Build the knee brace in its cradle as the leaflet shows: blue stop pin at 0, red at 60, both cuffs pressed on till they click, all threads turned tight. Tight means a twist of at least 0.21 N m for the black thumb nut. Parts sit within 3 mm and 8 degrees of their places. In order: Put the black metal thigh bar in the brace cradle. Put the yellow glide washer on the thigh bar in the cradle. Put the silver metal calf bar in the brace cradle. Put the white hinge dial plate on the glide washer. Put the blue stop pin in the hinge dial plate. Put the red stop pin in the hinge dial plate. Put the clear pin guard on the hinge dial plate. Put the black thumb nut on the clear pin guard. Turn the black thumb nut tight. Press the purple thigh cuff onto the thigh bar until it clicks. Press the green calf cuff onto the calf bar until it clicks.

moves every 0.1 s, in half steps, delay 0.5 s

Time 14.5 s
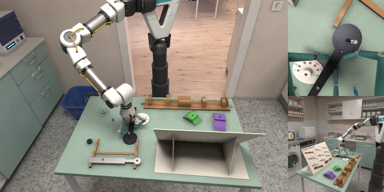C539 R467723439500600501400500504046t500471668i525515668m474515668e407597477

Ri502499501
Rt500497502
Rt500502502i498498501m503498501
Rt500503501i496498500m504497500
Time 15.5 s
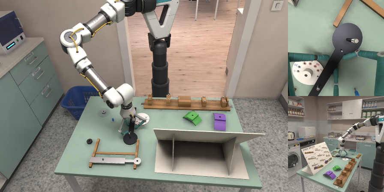C539 R467723439500600500400500504042t500473667i524514667m476514668e407597477

Rt500508498i495495498m504495498
Ri497495499m503495499
Rm502495499
hold
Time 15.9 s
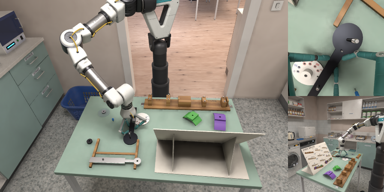C539 R468723439500600500400500504036t500474666i520513666m480513666e407597477

hold
R497484503i498494498m502494498
R498466504
R502442505500506500500
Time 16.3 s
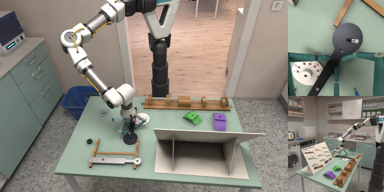C539 R467723439500600500400500504033t500474666i518513666m482512666e407597477

R514422508500512500500
R534406516500520500500
R558400526502528501500t500509496i499494498m501494499
R582406538502534501500
R596418546501540503500
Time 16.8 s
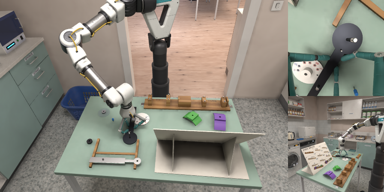C539 R467721439500600500400500505033t500474667i518512666m482512666e407596477

R607432551501546503500e542496461
R612444553501548503500e554500453
R616454554502552501500
R620462556502554501500
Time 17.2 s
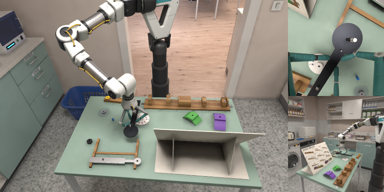C539 R472708441500600500401500516033t500474667i519512666m482511666e404592479

R622468557502558501500
R622472557501558503500i500494499m500494499
R621478558501560503500
R623482559501560503500e603524454
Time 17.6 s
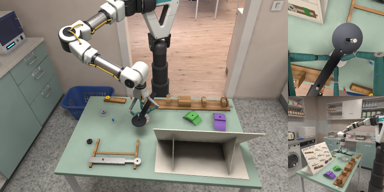C539 R489697448499600501408499539033t500474667i519512666m482511666e410591473

R625488560502560501500e610526459
R625492560502560501500
R623496559501560503500
R623498559501558503500
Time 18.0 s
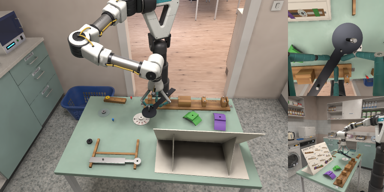C539 R508693456499600502424498565034t500474667i519511666m482511666e423594464

R623502559499556502500
R623508559499554502500
R623514559499550502500
R622520557499546502500
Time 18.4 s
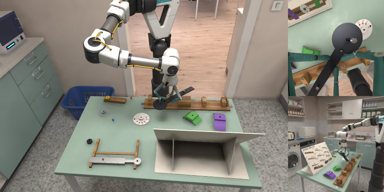C539 R525691464499600503446496584034t500474667i519511666m482511666e440598457

R617532557499542502500
R611542552500538500500e609540523
R586554544500530500500
R559558529498522499500t500510495
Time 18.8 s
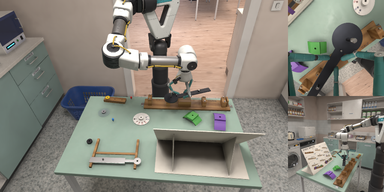C539 R544692473498600504475495597034t500474667i519511666m482511666e460605454

R530546517
R514526508
hold
hold
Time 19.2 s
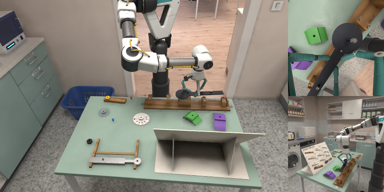C539 R565698482498600505501495600034t500474667i519511666m482511667e480612456

hold
hold
R501498503500502500500
hold
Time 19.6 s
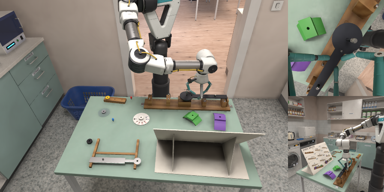C539 R571705484498600505508496600034t500474667i519511666m481511667e488616459

hold
R501496503
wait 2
R499504502
R499512502501500498500
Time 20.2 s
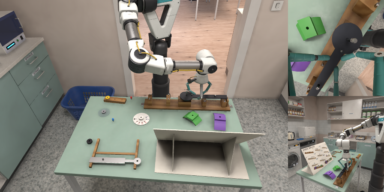C539 R571705484498600505509496600034t500474667i519511666m481511667e488617459

R499516502
R501516503
R501516503
R501514503
R501510503
hold
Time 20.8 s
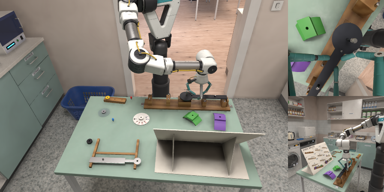C539 R571706484498600505509495599034t500474667i519511666m482511667e487617459

hold
hold
hold
hold
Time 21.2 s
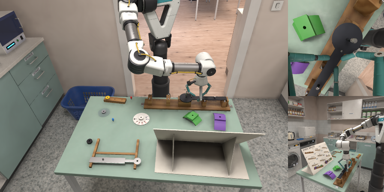C539 R571709484499600505509495599034t500474667i519511666m482511667e487619460

hold
R501498503t500505497i500497499m500497499
Rt500500501i499500500m501500500
Rt500499500i501500500m499500500
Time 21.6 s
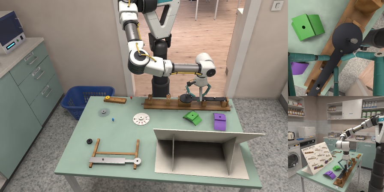C539 R571710484499600505509495599034t500474667i519511666m481511667e487619460

Rt500499500i502501500m498501500
Rt500498500i503501500m497501500
Rt500498503i503501500m497501500
Rt500497505i503501500m497501500
Rt500500501
Rt500502497i503501500m497502500
Rt500502496m497501500
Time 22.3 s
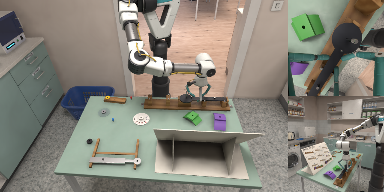C539 R571710484499600505509495599037t500472667i520513667m481512667e487619460

hold
hold
Rm498500501
hold
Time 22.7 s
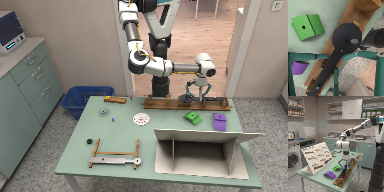C539 R571710484499600505509495599044t500469671i523514667m477514667e487619460

Rm498501501
hold
R501500503
hold
R501502503
hold
R501500503500500500500
Rm498501502
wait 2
R501496503m498501502
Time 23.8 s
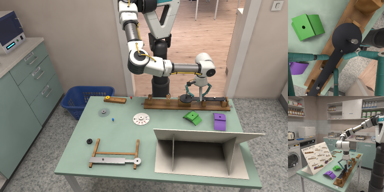C539 R571710484499600505509495599046t500471667i525515667m475515666e487619460

R501490503
R502466501
R501442498500502500500
R489420495500504500500m501499499
R468410493499508502500
R432412491499514502500t500499500i500500501
R400418491497520501500
